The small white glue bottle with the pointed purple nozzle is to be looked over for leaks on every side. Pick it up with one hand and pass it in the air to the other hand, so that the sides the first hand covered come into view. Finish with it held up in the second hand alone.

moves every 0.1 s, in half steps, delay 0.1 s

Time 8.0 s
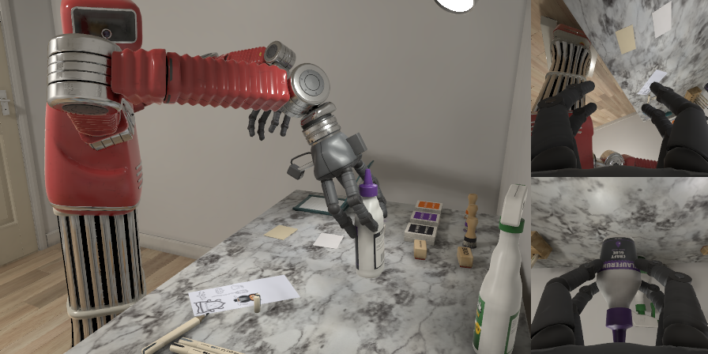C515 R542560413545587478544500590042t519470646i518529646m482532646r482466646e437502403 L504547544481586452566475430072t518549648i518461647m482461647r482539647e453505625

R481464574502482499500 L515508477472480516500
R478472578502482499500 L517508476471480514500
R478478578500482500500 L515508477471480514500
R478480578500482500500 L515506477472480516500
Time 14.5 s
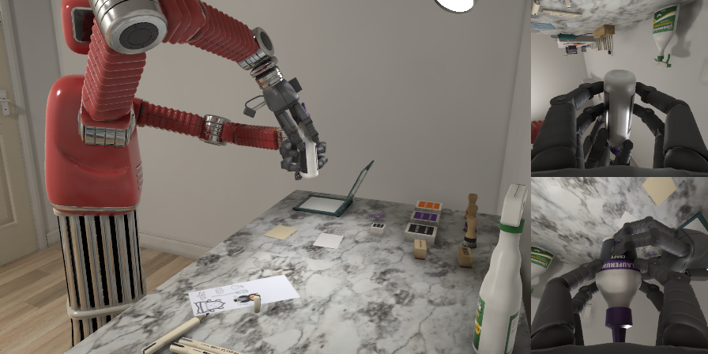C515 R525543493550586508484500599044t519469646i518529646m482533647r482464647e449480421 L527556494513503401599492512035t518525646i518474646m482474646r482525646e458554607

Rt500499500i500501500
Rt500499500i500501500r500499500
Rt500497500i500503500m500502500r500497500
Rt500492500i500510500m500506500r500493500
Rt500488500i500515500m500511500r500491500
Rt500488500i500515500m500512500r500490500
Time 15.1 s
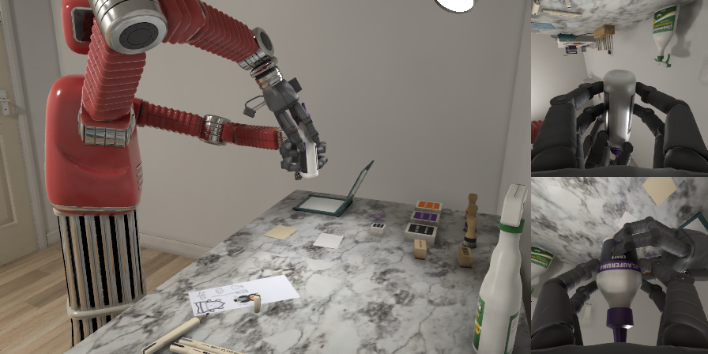C515 R524543493550586508484500599061t519461646i518538647m482540647r482458647e449480421 L527556494513503401599492512035t518526646i518474646m482474646r482525646e458554607

Ri500509500m500507500
Rr500497500
R498494501i500501500
R498486501t499496501i500503500m500504500r500497500
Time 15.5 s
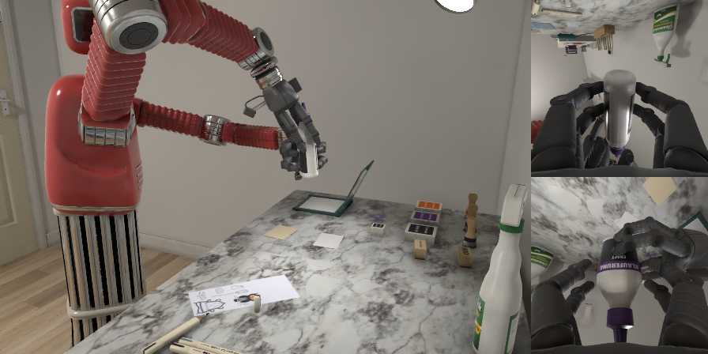C515 R524543493550586508484500599077t519454646i518547647m482547647r482452647e449480421 L527556494513503401599492512035t518526646i518474646m482474646r482525646e458554607

R497472499t499493501i500507500m500507500r500493500
R497452499t500491500i500509500m500510500r500491500
R497434499i500507500m500507500r500494500
R499414498
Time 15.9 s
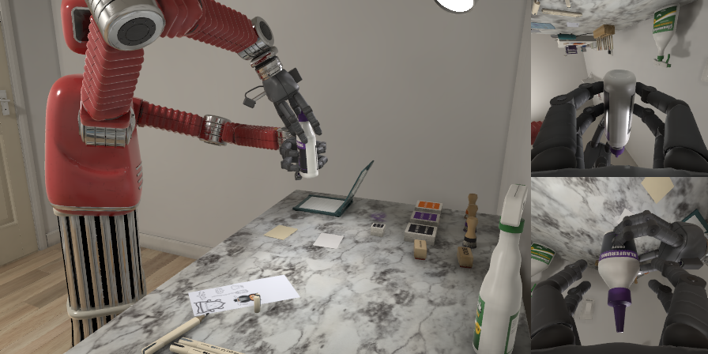C515 R524533493550586508484500599095t519444647i518555647m482556647r482444647e447477422 L527556494513503401599492512035t518526646i518474646m482474646r482525646e458554607

R500400491
R502402468
R506418439e481514476
R510448412e484536459
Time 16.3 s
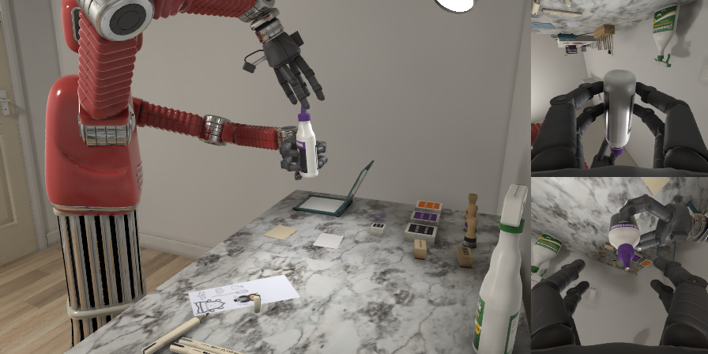C515 R525514486550586508484500599097t519444646i518556647m482557647r482443647e442476420 L527555494513503401599492512035t518526646i518474646m482474646r482525646e458554607

R513476400e485552452
R511492401e489556454
R511496410e490552462
R507498429e494540474
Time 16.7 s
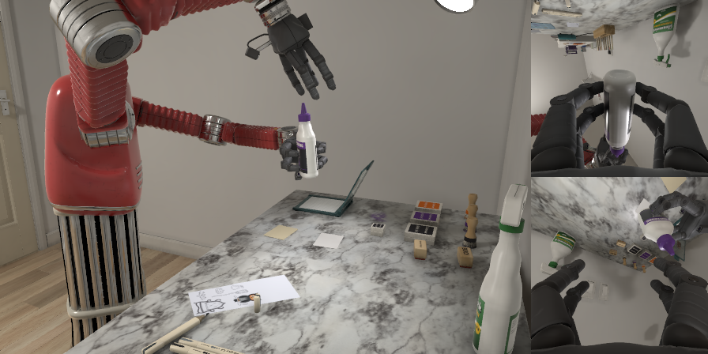C515 R528511465550586509484499599097t519444646i518557647m482557647r482443647e439487410 L527556494513503401599492512035t518526646i518474646m482474646r482525646e458554607

R506498444e497532481
R505496460
R501498475
R499496489
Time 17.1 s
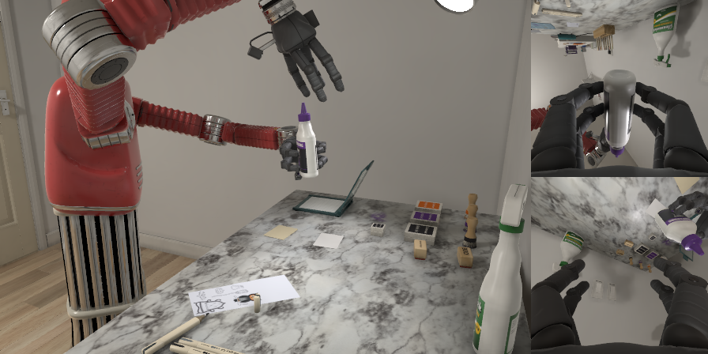C515 R529511456550586509484499599097t519444646i518557647m482557647r482443647e438493407 L527556494513503401599492512035t518526646i518474646m482474646r482525646e458554607

hold
hold
R497498499
hold
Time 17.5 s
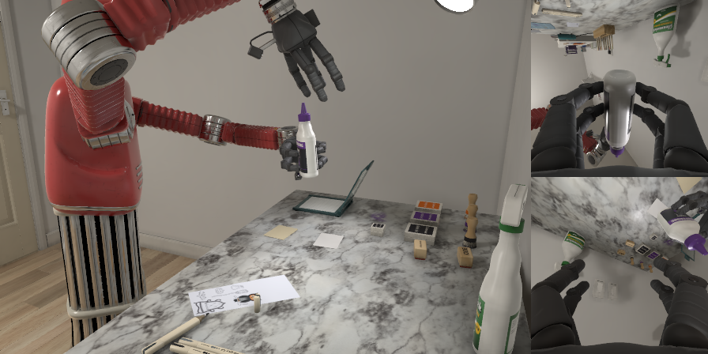C515 R529511456550586508484500599097t519444646i518557647m482557647r482443647e438493407 L527556494513503401599492512035t518526646i518474646m482474646r482525646e458554607

hold
hold
hold
hold
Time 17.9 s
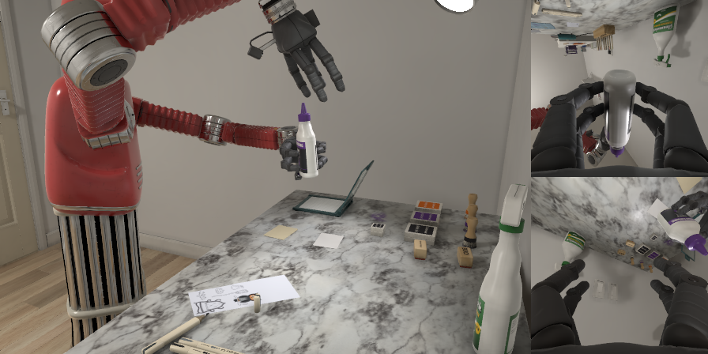C515 R529511456550586508484500599097t519444646i518557647m482557647r482443647e438493407 L527556494513503401599492512035t518526646i518474646m482474646r482525646e458554607

hold
hold
hold
hold
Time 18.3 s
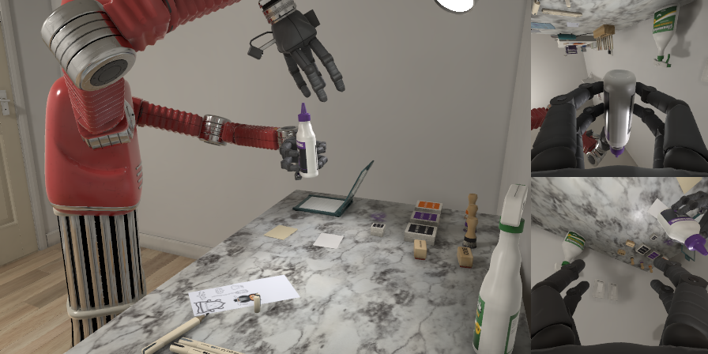C515 R529511456550586508484500599097t519444646i518557647m482557647r482443647e438493407 L527556494513503401599492512035t518526646i518474646m482474646r482525646e458554607

done
